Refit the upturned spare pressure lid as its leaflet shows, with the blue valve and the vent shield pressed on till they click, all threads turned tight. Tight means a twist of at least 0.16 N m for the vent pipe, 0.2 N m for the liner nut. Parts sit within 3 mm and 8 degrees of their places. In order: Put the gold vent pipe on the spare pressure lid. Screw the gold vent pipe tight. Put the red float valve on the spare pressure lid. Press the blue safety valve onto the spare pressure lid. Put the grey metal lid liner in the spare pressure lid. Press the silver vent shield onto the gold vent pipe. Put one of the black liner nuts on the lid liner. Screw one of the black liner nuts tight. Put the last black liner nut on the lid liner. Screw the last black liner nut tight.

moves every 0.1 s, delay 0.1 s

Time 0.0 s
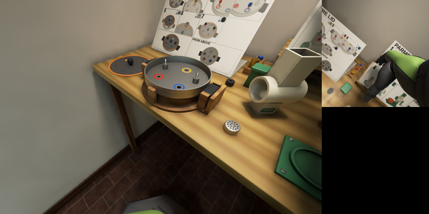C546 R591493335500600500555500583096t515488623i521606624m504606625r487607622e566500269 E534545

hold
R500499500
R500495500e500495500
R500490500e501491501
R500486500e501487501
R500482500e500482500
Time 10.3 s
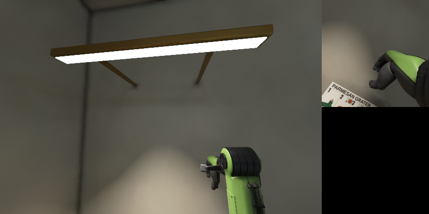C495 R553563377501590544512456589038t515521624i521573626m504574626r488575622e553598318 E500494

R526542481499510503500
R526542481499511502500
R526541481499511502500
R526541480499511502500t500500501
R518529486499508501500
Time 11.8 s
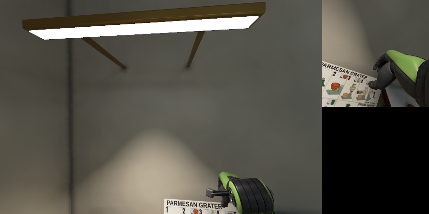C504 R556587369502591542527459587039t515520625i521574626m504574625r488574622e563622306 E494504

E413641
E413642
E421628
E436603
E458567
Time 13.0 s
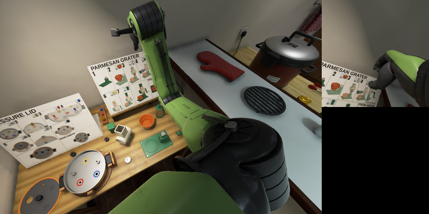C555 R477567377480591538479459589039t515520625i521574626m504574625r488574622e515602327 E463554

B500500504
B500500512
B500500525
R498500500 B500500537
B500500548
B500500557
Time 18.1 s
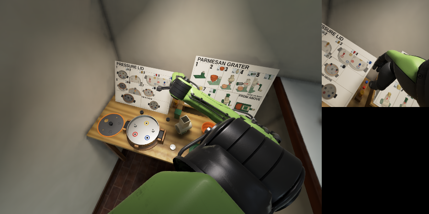C555 R523629373497595532518470594039t515520624i524574625m506574625r490540566e584611300 E463554

R515548514490504495500
R511547518490503494500
R507540518491501495500
R505531516493500496500
R503525514494499497500
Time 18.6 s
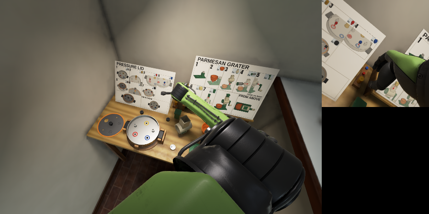C555 R531654380507599515522484596040t515519624i524574625m506574625r490541566e577618297 E463554

R502523512495499497500
R502522512495499498500
R502521511496499498500
R501521510496499498500
R501521509496499498500
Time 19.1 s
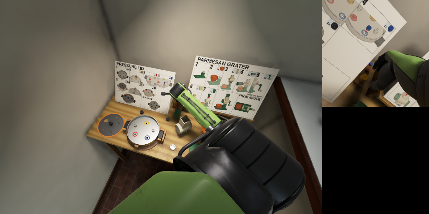C555 R533666386511599505520493598040t515519624i524574625m506574625r490541566e567621300 E463554

R501514506497499499500
R500506502
hold
hold
hold
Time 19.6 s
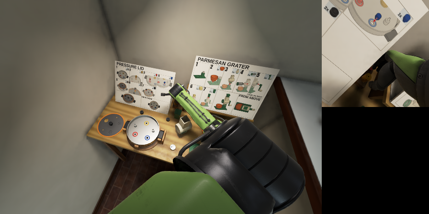C555 R533673388513599500519497598040t515519624i524574625m506574625r490541566e563622301 E463554

R498505501500504503500
R496511501500508506500
R497515500501509508500
R499516500501508507500
R501514499500506505500
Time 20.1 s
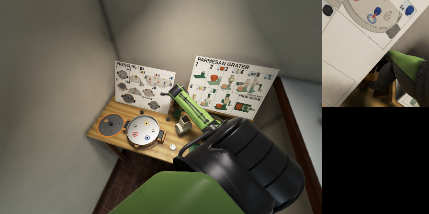C555 R531676389506600500527498596040t515519624i524574625m506574625r490541566e561623301 E463554

R501510500500504503500
R501505500500502502500
hold
hold
R500500500500500500500
R500500500
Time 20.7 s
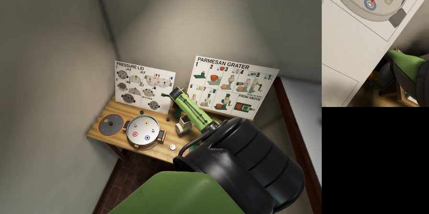C555 R531681389500600500534500594040t515519624i524574625m506574625r490541566e560624301 E463554

Rt500506500i500495500m500495500
hold
Rt500505500i500495500m500495500
Rt500504500i500495500m500495500
Rt500504500i500495500m500495500
Rt500504500i500495500m500495500
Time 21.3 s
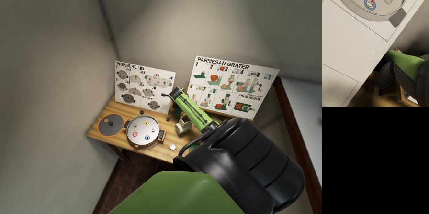C555 R531681389500600500534500594027t515526624i524567625m506568625r490541566e560624301 E463554

Rt500505500i500495500m500495500
Rt500499500i500497500m500495500
Rt501506498i499497499m500498499r500500499
Rt501513496i499495498m500496498r500500497
Rt502520494i499493497m500494496
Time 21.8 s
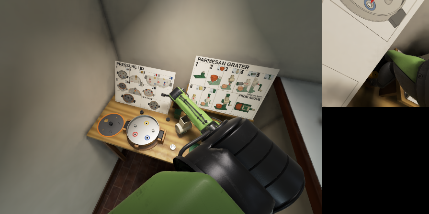C555 R531681389500600500534500594020t515527625i524562626m506562626r490541566e560624301 E463554

Rt502517495r500500497
Ri499491498m499492497r500500497
Rt502516495
Rr500500497
hold
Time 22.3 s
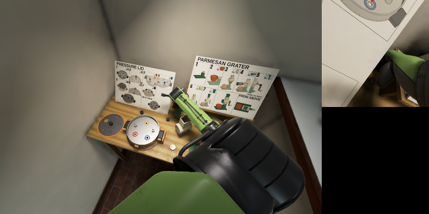C555 R531681389500600500534500594017t515530624i524562626m506562625r490541561e560624301 E463554

Ri498491497r500501497
R500498500
R500496499500501500500
R499493499r500501498
R499491500500502500500
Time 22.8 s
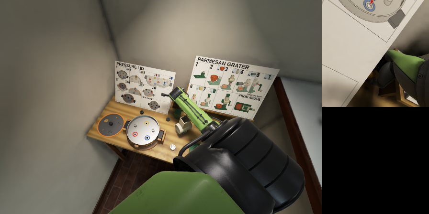C555 R532680389500600500534500594017t515530624i524562626m506562625r490542557e560623301 E463554

R500487500500502500500
R500482500501503499500
R499480497501500499500
R498480492502496498500
R497481487503492497500
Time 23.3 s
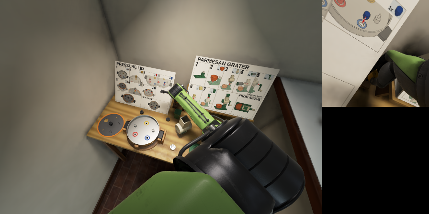C555 R531673388501600501537498593017t515530624i524562626m506562625r490542556e562622301 E463554

R496481485504490497500
R497482483504490497500
R499481482505491498500
R500479479507491499500
R500478477507490500500
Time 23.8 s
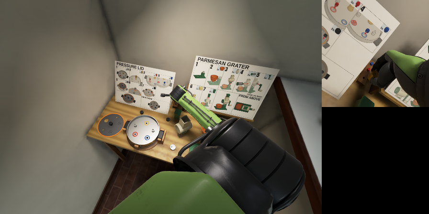C555 R531663381506599510522489597017t515530624i524562626m506562625r490542556e573621296 E463554

R501478475508489500500
R503478474508487500500
R509483472505486500500
R518492471501488498500
R518499476498491498500
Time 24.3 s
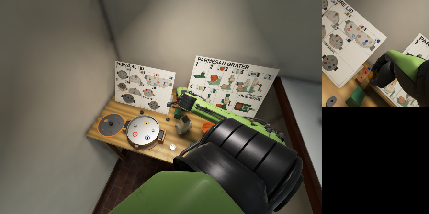C555 R533651368502597524500476597017t515530624i524562626m506562625r490542556e595605292 E463554

R509501487
hold
hold
R500501499500500499500
hold
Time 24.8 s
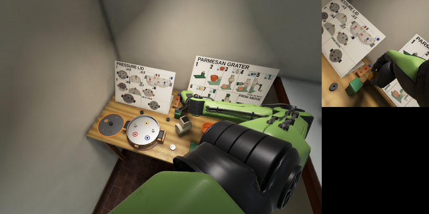C555 R537651362502597523492478597017t515530624i524562626m506562625r490542556e604589296 E463554

hold
hold
Ri498490496r500501500 B500500503
B499500513
B499500527
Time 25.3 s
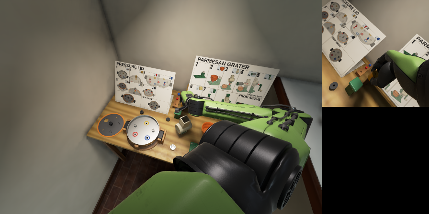C555 R538651362503597523492478597017t515530624i524562625m506562625r490543556e604590296 E463554

R499499500 B498500541
B498500553
R498500500 B498500563
B498500569
R499500500 B497500574
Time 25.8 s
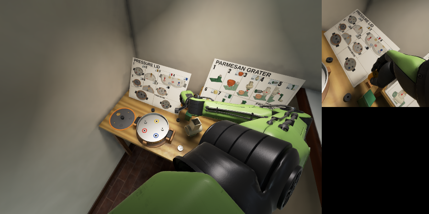C555 R537651362502597523492478597017t515530624i524562625m506562625r490543556e603590295 E463554

B496500577
B497500576
B497500573
B497500567
B497500558
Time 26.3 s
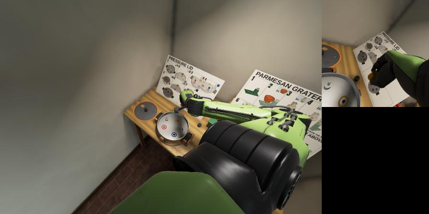C555 R537651362503597523492478597017t515530624i524562625m506562625r490543556e603591295 E463554

B498500547
B499500534
B499500521
R501499500
hold
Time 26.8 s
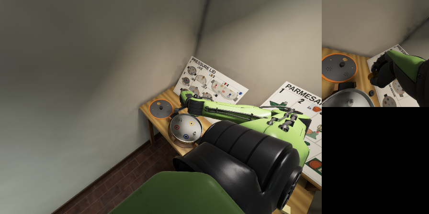C555 R537651362503597523492478597017t515530624i524562625m506562625r490543556e603591295 E463554

hold
R500500499
hold
hold
hold
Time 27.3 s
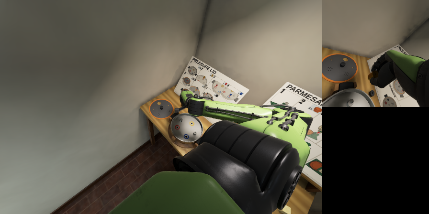C555 R538651362503597523492478597017t515530624i524562625m506562625r490543556e604590296 E463554

R500498500
R500495500e500495500
R500494500e500495499
hold
hold
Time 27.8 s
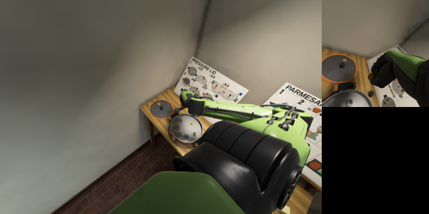C555 R538651362503597523492478597017t515530624i524562625m506562625r490543556e604590296 E463554

Rt504516496
hold
hold
R512510487496503499500
R525520475493505498500
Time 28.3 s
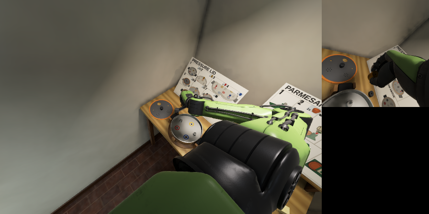C555 R538651362503597523492478597017t516530624i524562625m506561625r490543556e604590296 E463554

R530526469490504499500
R529527469490502500500t502517495m501494498
R525529473489498501500
R519529479489494503500
R511526488492489503500
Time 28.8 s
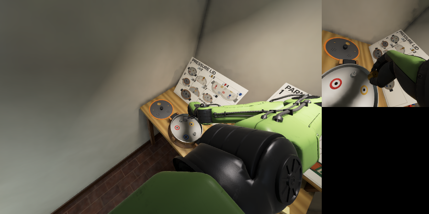C555 R551664348504600506496494600017t516530624i524562625m507562625r490543556e608576298 E463554

R505520495496486501500
R501511499499490500500
hold
R499500500
hold
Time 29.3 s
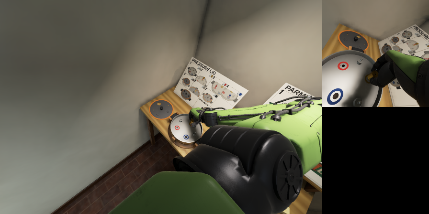C555 R554673345502600499480501598017t516530624i524562625m507562625r490543556e609577295 E463554

hold
R500502500501501500500
R501504501
R501504501
R500503500
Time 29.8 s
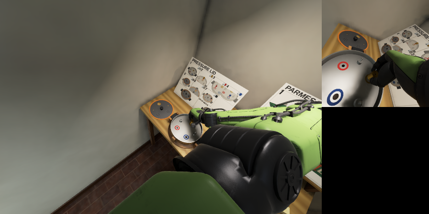C555 R554674345502600500481500598017t516530624i524562625m507562625r490543556e610579293 E463554

R499503500
R499503500500500501500
R499503500
R500503500
hold
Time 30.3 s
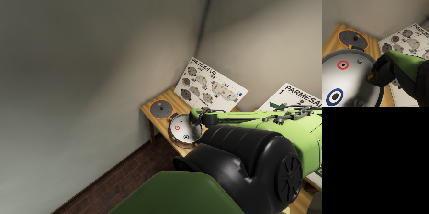C555 R554675345501600501480499598017t515530624i524562625m507562625r490543556e610582290 E463554

hold
hold
R499501500500500500500
R499503500501503500500
R500502500501516500500
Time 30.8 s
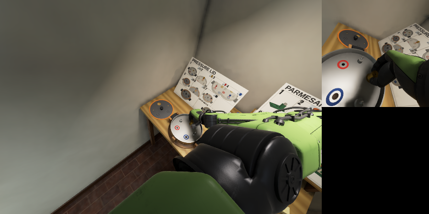C555 R554676345501600501480499598017t515530624i524562625m507562625r490543556e610583289 E463554

R500500499501531500500
R500501500501539500500
R500500500500541500500
R500500501499541500500
R500500501498541501500
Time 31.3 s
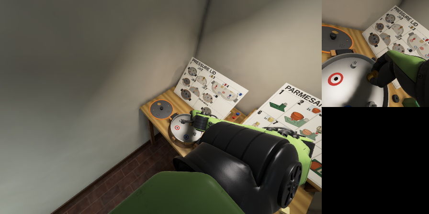C555 R555677345501600502532498595017t515530624i524562625m507562625r490543556e603602279 E463554

R501500501499541501500
R501500501499541500500
R501500500499541499500
R500500500500539499500
R500500500500525499500
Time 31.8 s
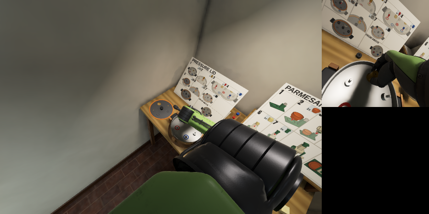C555 R554677345500600499588500548017t515530624i524562625m507562625r490543556e584620280 E463554

R500500500500509499500
Rt504516495m499492496
hold
Rt503512497i498493498m499494498
R501499500501500500500t501504499i499498500m500498500
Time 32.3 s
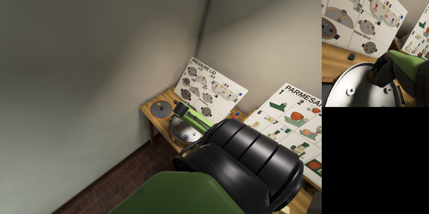C555 R554677345501600499596499528017t515530624i524562625m507562625r490543556e578623283 E463554

R501498500501497500500t500499500i500501500m501501501
R501499501501482501500t500498500i500502500m501502500
R501499501500464501500t500498500i500503500m500504500
R500499500500455500500t500497500i500504500m500504500
R499500499501453500500t500497500i500504500m500505500r500498504
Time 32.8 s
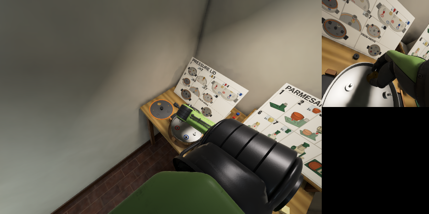C555 R555676345500600500586500551023t515526625i524564625m507565625r490543556e586619280 E463554

R499501500502453500500i500503500m500503500r500497506
R499501500502452499500t500499500r500497507
R499500500501452500500m499500500r500499506
R499500499499453501500
R499500499498453500500
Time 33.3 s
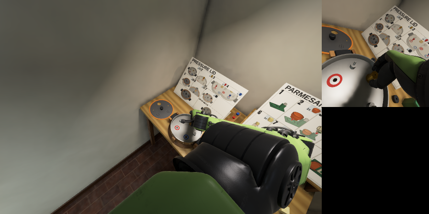C555 R555676345501600502517497598030t515524625i524569625m507569626r490540564e606596281 E463554

R499500500497453500500r500500501
R498501501498453500500
R499500500500456501500
R500499500500472501500
hold
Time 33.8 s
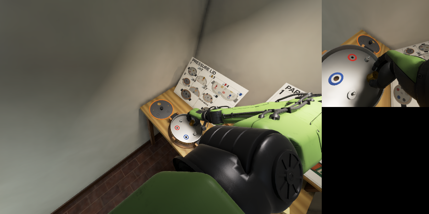C555 R554677345500600500438500578030t515524625i524569625m506569626r490540566e609574298 E463554

R500499499500499500500
R500499499
hold
Rt500505500i500496500m500495500
Rt500506500i500495500m500494500
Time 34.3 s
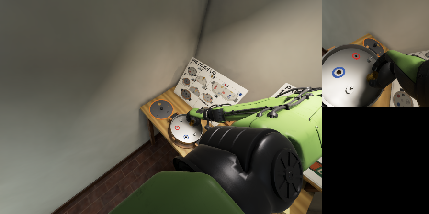C555 R554676345500600500431500572030t515524625i524569625m506569626r490540566e609572300 E463554

Rt500506500i500495500m500494500
R500500500t500501500i500495500m500494500
Ri500495500m500494500
Ri499495500m500499499
Rt500507498i499499499m500497498
